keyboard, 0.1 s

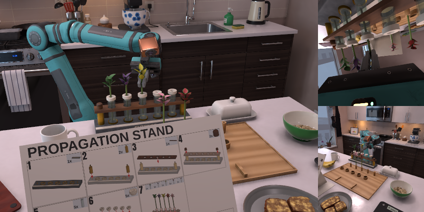R -66 414 1094, -14 42 -90, 99 0 -15, 5. Camera 582, 0 42 91, 100 1 0

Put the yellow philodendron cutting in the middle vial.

> f4
